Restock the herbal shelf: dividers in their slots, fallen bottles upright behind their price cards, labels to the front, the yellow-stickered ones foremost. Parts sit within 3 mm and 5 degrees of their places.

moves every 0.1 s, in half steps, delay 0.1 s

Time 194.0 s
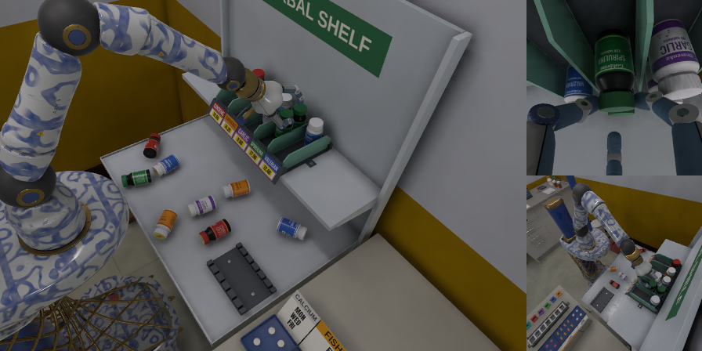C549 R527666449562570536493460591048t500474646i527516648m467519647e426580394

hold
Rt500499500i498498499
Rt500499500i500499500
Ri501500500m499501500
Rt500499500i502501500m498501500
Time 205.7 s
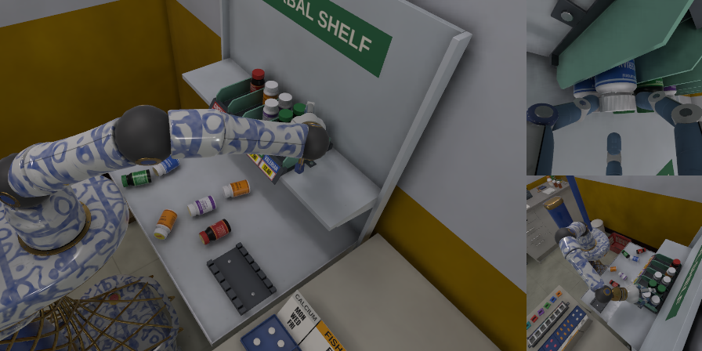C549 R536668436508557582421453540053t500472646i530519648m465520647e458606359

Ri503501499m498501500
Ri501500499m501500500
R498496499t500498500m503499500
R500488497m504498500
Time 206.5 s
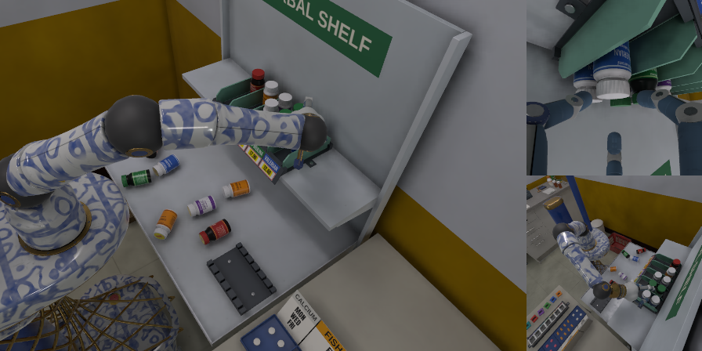C549 R534662434510562578420459543059t500463646i532519647m467519647e455602359

R408484499462506480500
R390506511464506484500
R380528523469504487500
R384542534474502491500
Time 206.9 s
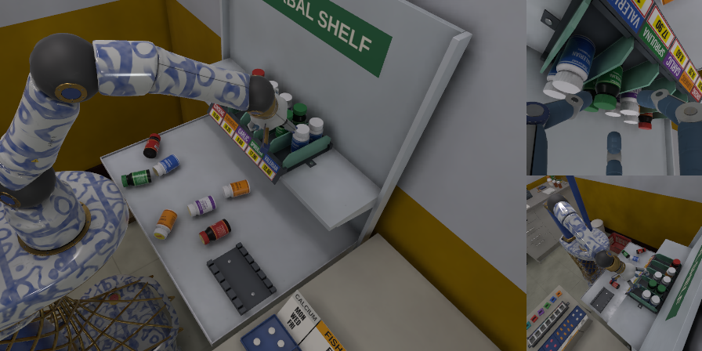C549 R513661435524577559418483555058t500463646i532519647m468519647e434580365

R387550540477502494500
R389556544480502496500
R394558545483500499500
R398560546486500499500
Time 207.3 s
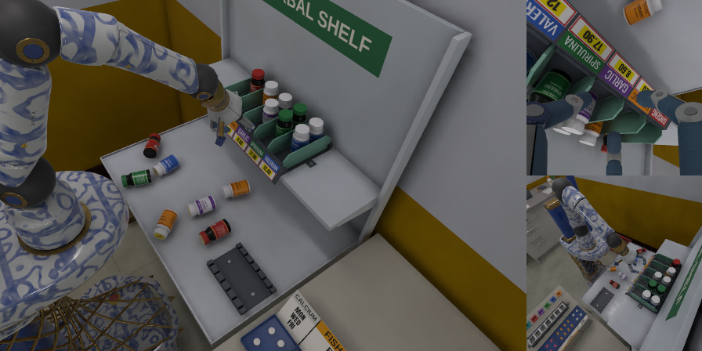C549 R489673444529585545418497558058t500463646i532519647m468518647e419572375

R398560549486500499500
R400560550487500500500
R403562552487500500500
R403562555489498501500
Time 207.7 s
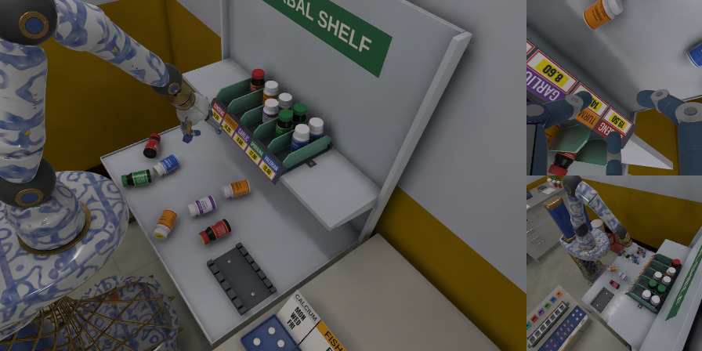C549 R467687454530588537418503558058t500463646i532519647m468518647e412572387

R399562560489498501500
R401564558490498502500
R404564561492498504500
R405566559495498503500
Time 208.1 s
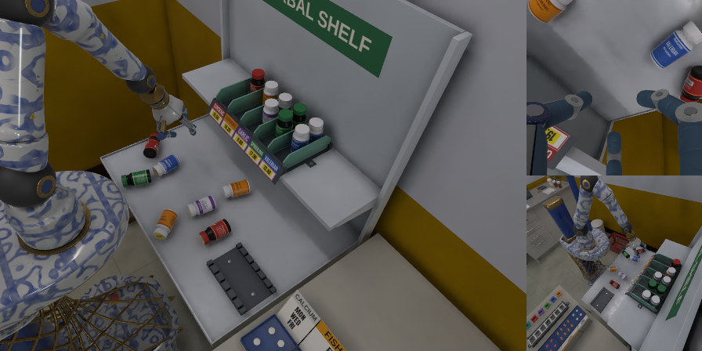C549 R446701467528591530418507556058t500463646i532519647m468518647e401576408

R405566559496496505500
R403564558498496506500
R408564556499496507500
R417558551501496508500
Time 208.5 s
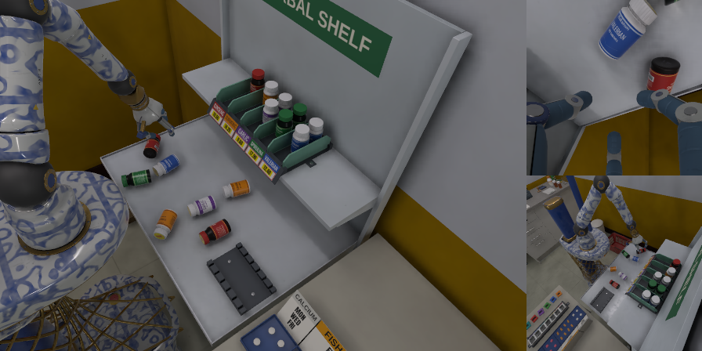C549 R425715481524593528416506554058t500463646i532519647m468518647e390586425

R429550543505494509500
R450534529508496509500
R472518516506498508500
R486508507506498505500
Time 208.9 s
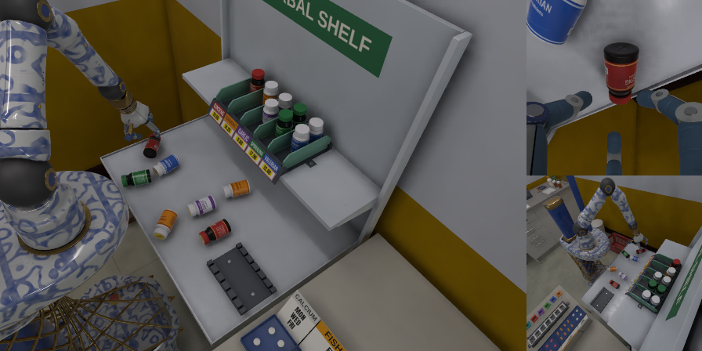C549 R412725489518593531415499552058t500463646i532519647m468518647e385595433

R497502500503498503500
R500498500
hold
R502500501
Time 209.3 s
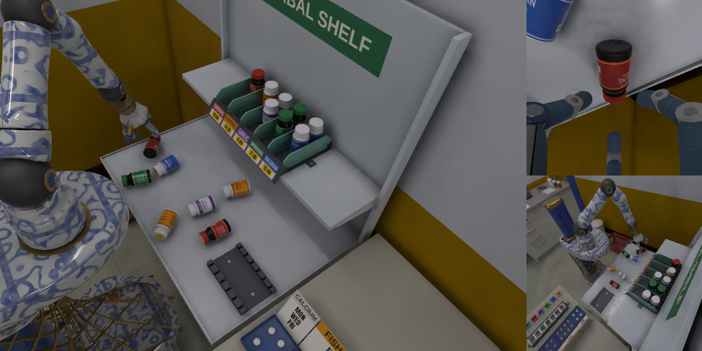C549 R411726490516593533414497551058t500463646i532519647m468518647e387595434

R502504507
R502512517
R503522531
R507532542
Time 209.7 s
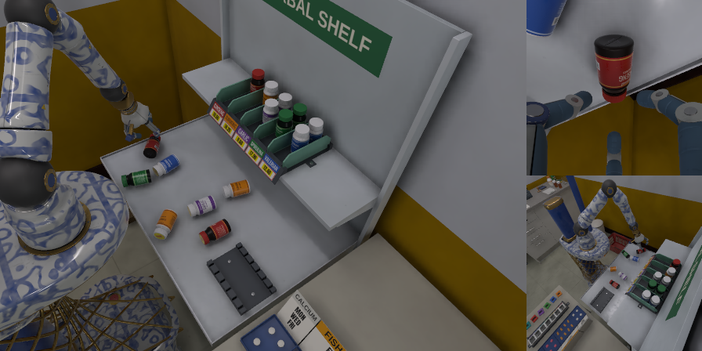C549 R411728493516593533414497551058t500463646i532519647m468518647e387597435

R509542536500498500500
R508546522
R507538511
R505526504
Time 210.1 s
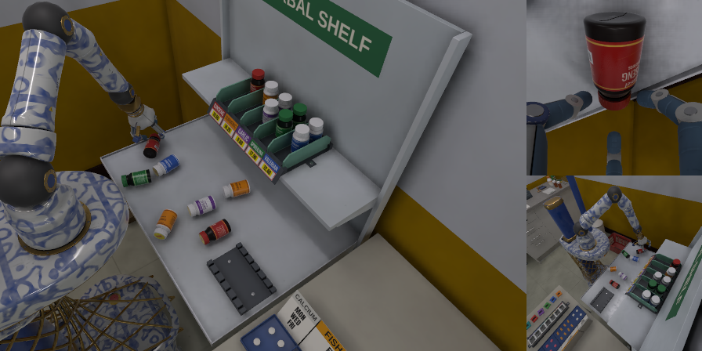C549 R413737499516593533414497550058t500463646i532519647m468518647e389606442

R503514500
hold
hold
hold
Rt500503501i497499500
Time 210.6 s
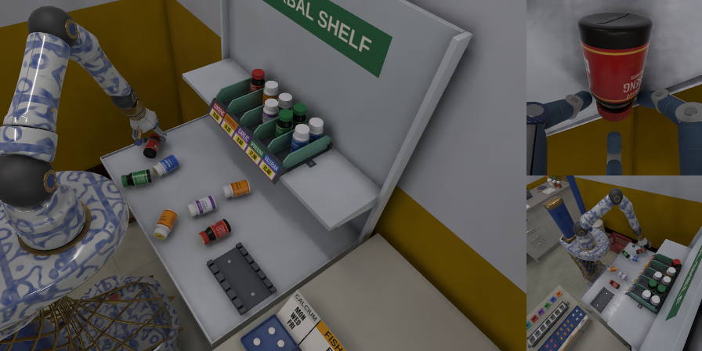C549 R413740500516593533414497550058t500463646i532519647m468518647e390609443

hold
Rt500503501
Rt500505500i497498500
Rt500505500
Rt500505499i497498500
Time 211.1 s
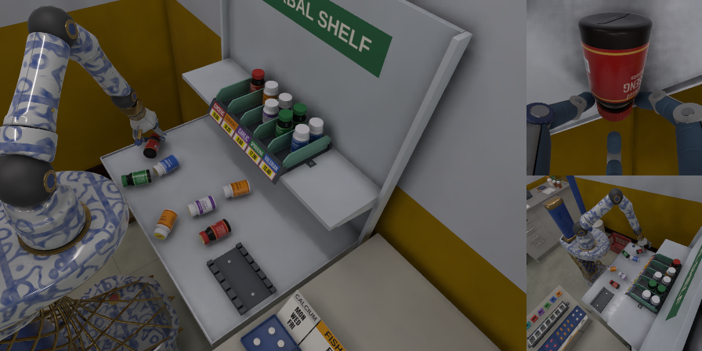C549 R413740500516593533414497550053t500468647i529517647m468518647e390609443

Rt500504499i497498500
Rt500505499
Rt500506499
Rt500506499i497497500
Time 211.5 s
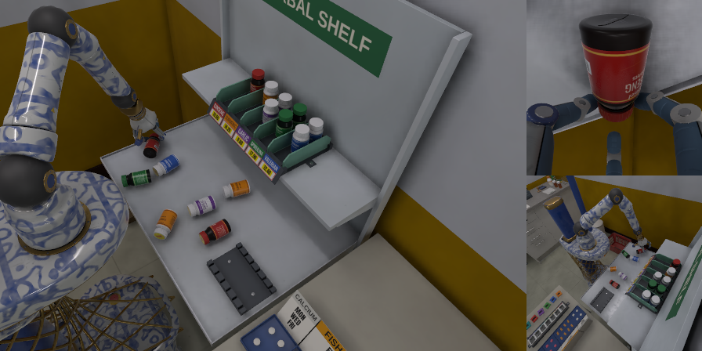C549 R413740500516593533414497550049t500472647i528517647m468518647e390609443

Ri497495499
Ri497494499
R500498500t500502499
R500484500
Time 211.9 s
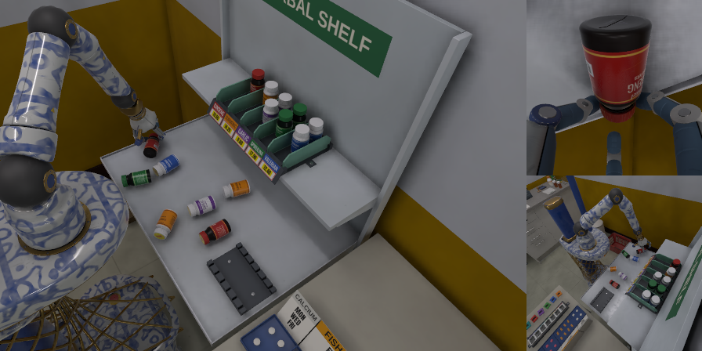C549 R413740500516593533414497550048t500475647i528517648m468518647e390609443

R503466497
R516438490
R531416481503498503500
R547398474506496505500
